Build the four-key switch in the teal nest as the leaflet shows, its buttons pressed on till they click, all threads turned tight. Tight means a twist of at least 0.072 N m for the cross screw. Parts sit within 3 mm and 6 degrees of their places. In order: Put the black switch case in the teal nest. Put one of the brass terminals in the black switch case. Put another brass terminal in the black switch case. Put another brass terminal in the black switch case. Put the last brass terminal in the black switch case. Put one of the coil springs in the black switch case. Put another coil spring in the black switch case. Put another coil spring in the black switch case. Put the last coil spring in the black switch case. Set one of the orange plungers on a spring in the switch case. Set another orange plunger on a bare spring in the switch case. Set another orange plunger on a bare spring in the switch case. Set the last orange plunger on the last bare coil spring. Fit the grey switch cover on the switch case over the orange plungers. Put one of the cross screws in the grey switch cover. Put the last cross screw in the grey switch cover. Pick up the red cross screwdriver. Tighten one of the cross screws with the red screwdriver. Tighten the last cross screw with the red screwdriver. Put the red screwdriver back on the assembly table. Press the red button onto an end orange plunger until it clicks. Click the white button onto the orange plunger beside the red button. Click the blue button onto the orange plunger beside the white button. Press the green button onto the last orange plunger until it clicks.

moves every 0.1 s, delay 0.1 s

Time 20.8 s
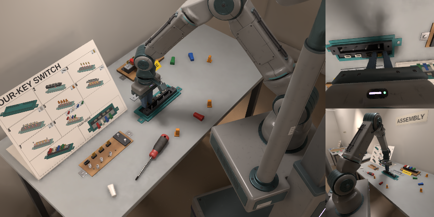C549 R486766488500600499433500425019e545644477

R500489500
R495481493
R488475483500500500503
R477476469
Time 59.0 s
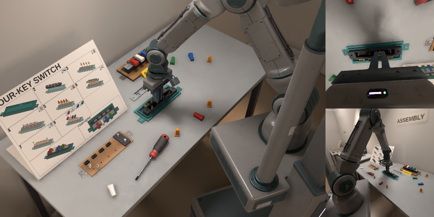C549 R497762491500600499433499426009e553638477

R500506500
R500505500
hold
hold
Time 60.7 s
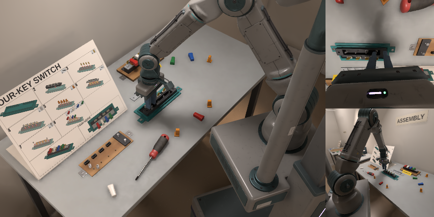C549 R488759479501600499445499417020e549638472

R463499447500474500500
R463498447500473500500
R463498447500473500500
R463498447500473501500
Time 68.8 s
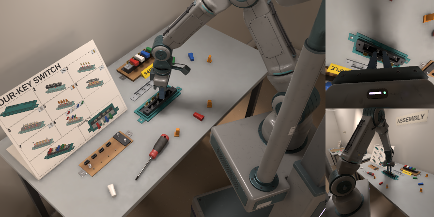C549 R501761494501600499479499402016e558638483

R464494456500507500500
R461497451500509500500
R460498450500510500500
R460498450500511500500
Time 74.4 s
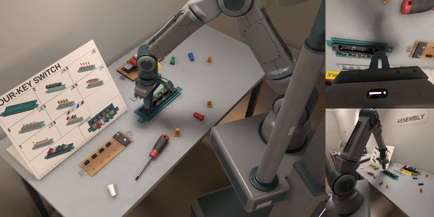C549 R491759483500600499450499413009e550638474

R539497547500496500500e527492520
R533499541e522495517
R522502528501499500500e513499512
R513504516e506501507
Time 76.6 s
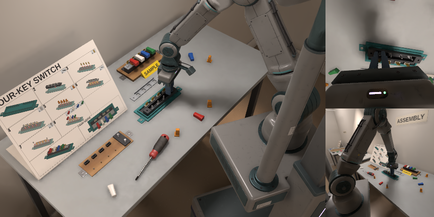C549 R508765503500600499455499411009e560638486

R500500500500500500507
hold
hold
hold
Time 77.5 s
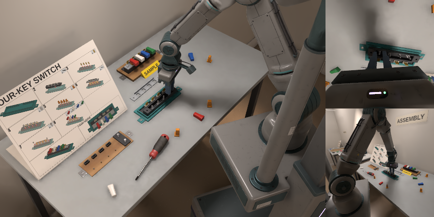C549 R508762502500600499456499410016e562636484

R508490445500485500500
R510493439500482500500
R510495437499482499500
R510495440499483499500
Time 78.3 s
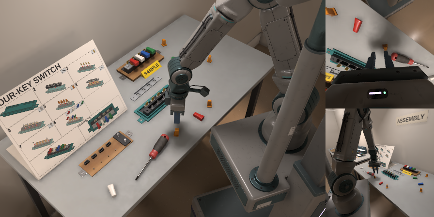C549 R515757460501600500493500400025e565627465

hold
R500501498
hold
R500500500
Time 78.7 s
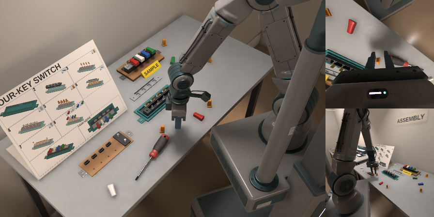C549 R515758457501600500494500400025e564627463

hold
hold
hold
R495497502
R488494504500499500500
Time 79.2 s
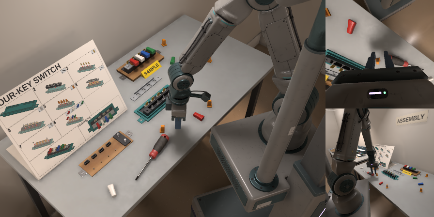C549 R515758457501600500494500400025e564627463

R476495507499497500500
R467498509499496500500
R471503508500497500500
R482506505
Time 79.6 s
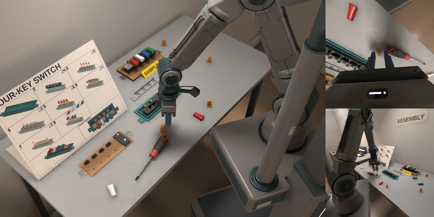C549 R505756460501600499498499400025e561629466

R493504501
R498502501
hold
R500500500
hold
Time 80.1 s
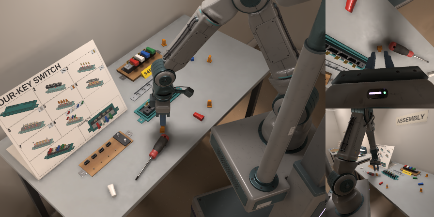C549 R502758461501600499499499400025e557632468

hold
R500508500
R500516500
R500521500
R500519500
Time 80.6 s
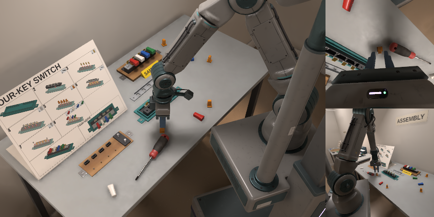C549 R501762461501600499499499400025e555633468

R501515500
R500510500
R500505500
hold
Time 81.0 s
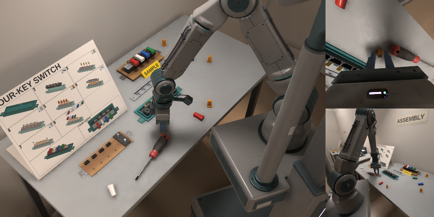C549 R501767461501600499499499400025e550636469

hold
R501500500500501500475
hold
R500500500500500500500
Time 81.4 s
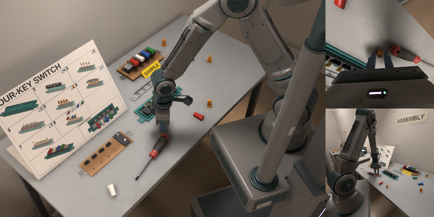C549 R502768461501600499498499400010e550637469

hold
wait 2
R500494501500501500500
R499487503500503500500
R495480512500511500500
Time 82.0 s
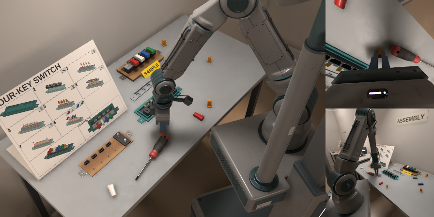C549 R501767461501600499498499400010e550636469

R490476522500521500500
R485477533500532500500
R483481539500537500500
R483488540500535500500
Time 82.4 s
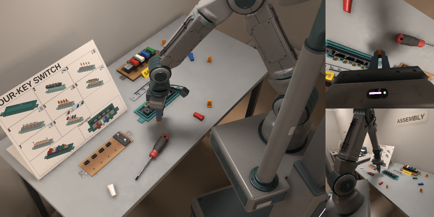C549 R498758469501600499471499404010e555633469

R484495537500529500500
R489502525500518500500
R495506513500508500500
R499506504
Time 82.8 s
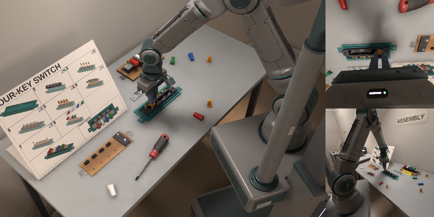C549 R492756483501600499435499424010e553636473

R499503502
hold
hold
hold
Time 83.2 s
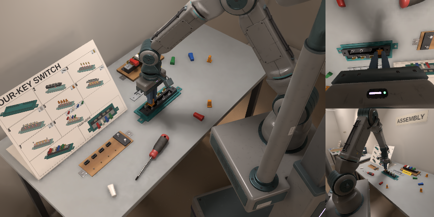C549 R491757484501600499434500425010e552637473

hold
R500501500
R500502500
R500504500
R500506500
R501506499
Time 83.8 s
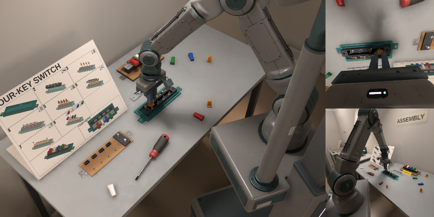C549 R491758484501600499434499425010e551637474

R501506499
R500506500
R500506500
R500504500
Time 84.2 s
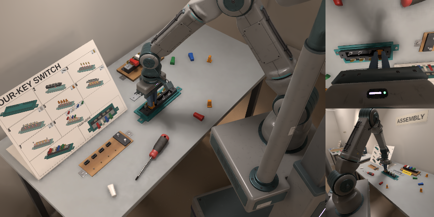C549 R491761484501600499434499425010e550638474

R500502500
hold
hold
R500500500500500500510
hold
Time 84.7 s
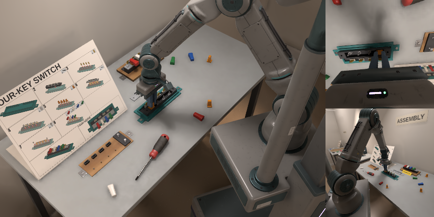C549 R491762484501600499434500425010e550639474

hold
hold
R501497500
R501491500
R507484501500502500500
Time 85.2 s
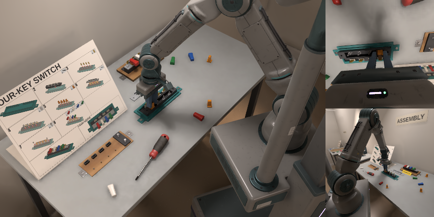C549 R491762484501600499434500425020e550639474

R518478503500506500500
R535479506500512500509
R551486509500519500500
R561495510500524500500
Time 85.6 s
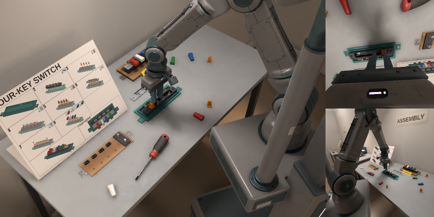C549 R498754485501600499428500431025e558633471

R564499510500527500500
R564501510500527499500
R564501510500527499500
R559503510500523499500
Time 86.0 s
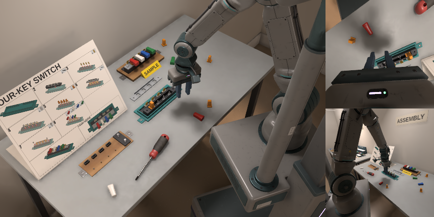C549 R524753489500600499408500461029e572625467

R552506508500518500500
R538510506500512500500
R522511504500506499500
R509509502500502499500
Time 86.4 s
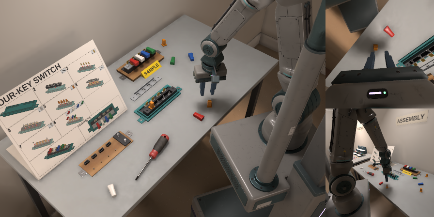C549 R545755492500600499401500487029e581621464

R502505501
hold
hold
hold
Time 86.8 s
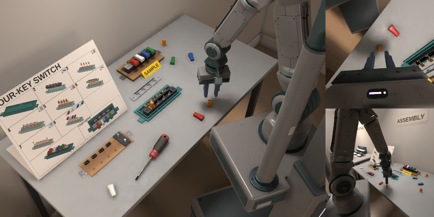C549 R547758492500600499401500489029e580622466

hold
R500508500500504500500
R500516499500508500500
R500521499
R501520500
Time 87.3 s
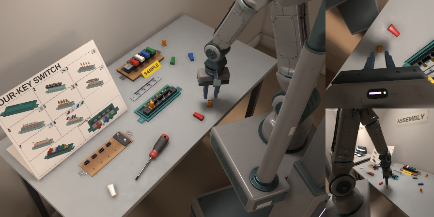C549 R547761492500600499400500494029e577623468

R501515500
R500509500
R500504500
R500502500
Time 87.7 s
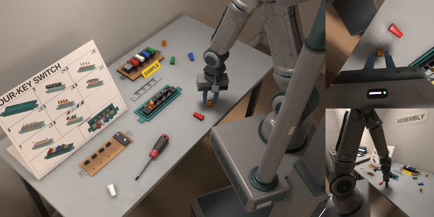C549 R547767492501600499400501496029e572626472

hold
hold
R500500500500501500479
hold
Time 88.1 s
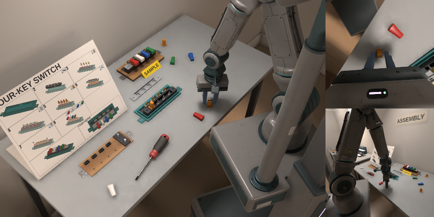C549 R547768492501600499400500496029e571627473

hold
hold
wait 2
R498495500500498500500
R495489500500495500500
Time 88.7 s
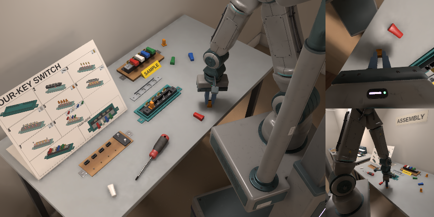C549 R547768492501600499400501496013e571627473

R486486500500485500500
R476488499500475500500
R470491499500465500500
R469492498500459500500
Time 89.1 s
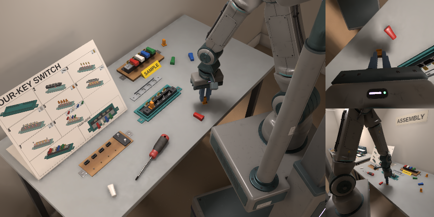C549 R540763492501600499404500471013e573625471

R471494499500457500500
R472495499500457500500e498506514
R473496499499457501500e498506516
R474495499499456501500e497507515
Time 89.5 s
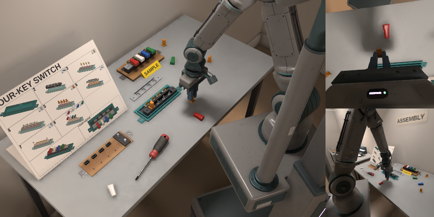C549 R528760491501600499438500421013e571627474

R474496499500456500500
R474496498500456500500
R474496499500457500500
R473496499500457501500
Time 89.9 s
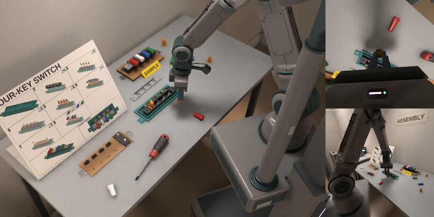C549 R517758491501600499496499400013e570630480

R471496499500456501500
R469496498500457500500
R469496499500462500500
R471497499500468500500
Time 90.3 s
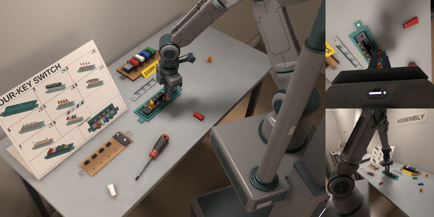C549 R505757491501600499554499416013e567635486

R478500499500479501500
R485503499500489501500
hold
R498501500500499500500
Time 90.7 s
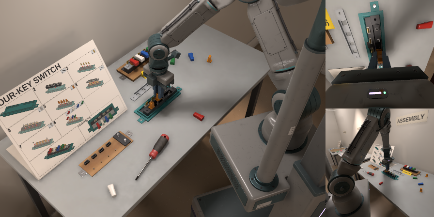C549 R497757491500600499574499433013e562640491

R500500500
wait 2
R500501500
R500502500
R500503500500499500500
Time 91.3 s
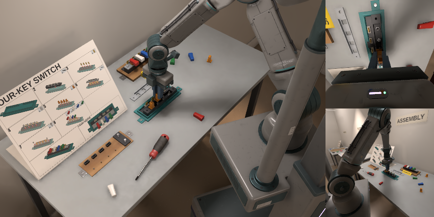C549 R497757491501600499575499433013e562640491

R501504500
R501506500
R500506500
R500506500
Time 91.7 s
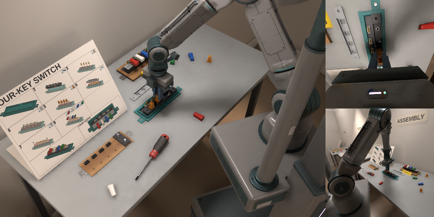C549 R497759491500600499575499434013e561641491

R500506500
R501506500
R500504500
hold
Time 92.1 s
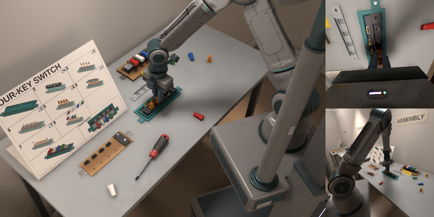C549 R497762491501600499575499434013e560642492

hold
R500501500500500500510
R500501500500500500509
hold
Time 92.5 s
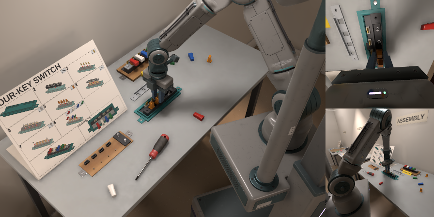C549 R497762491501600499575499434022e560642492

hold
R500496500
R500490500
R505485506500502500500
R515484518500506500500
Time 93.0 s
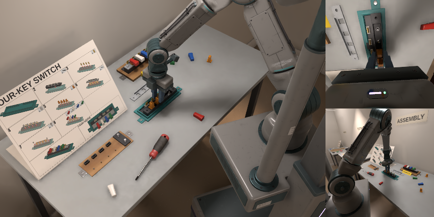C549 R497760491501600499575499434022e560642492

R526487531500511500506
R535492542500517500500
R539497549500522500500
R541500552500526500500
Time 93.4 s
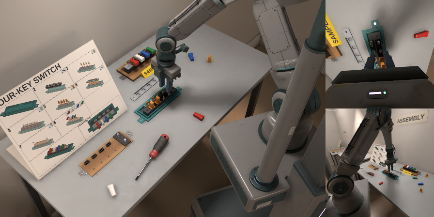C549 R506755502500600499565499424028e569637492

R541500552500529500500
R541500551500530500500
R542501551500530499500
R542501551500530499500e521503513
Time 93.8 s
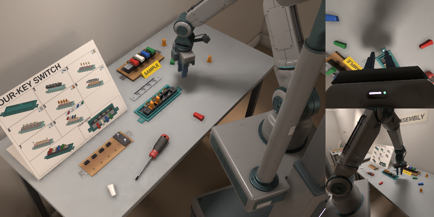C549 R523755522500600499530499405028e580636495

R541501551500529500500e520505514
R541501552500527500500e519507514
R539501549500523500500
R535502543501518500500
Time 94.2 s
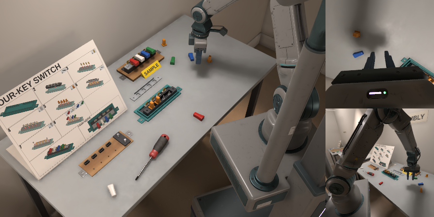C549 R540756543500600498490498401028e588638501

R527503533501512500500
R517505521500506500500
R509505511500502499500
R503503504
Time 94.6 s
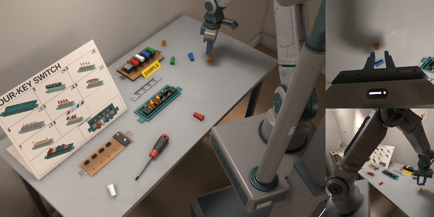C549 R551757557499600499471498404028e593641505

hold
R500500500
hold
hold
hold
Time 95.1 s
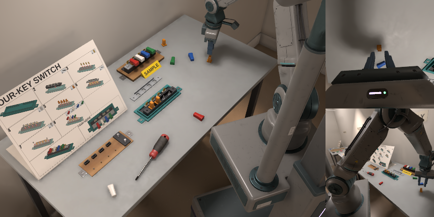C549 R552758558500600499471499404028e592642506

R500508500500505500500
R500516501500508500500
R500521501500506500500
R501520501
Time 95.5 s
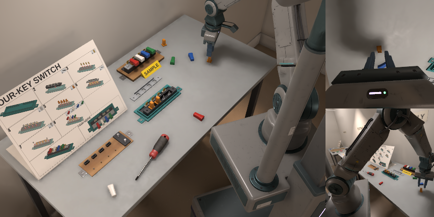C549 R552762558500600499464499407028e591643507

R501515500
R500509500
R500504500
R500502500
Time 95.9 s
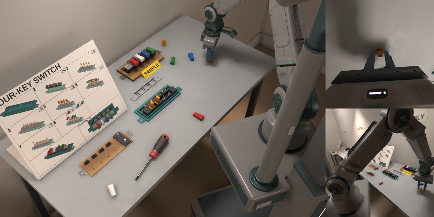C549 R552767558500600499463499407028e590646510

hold
hold
R500499500500500500479
hold
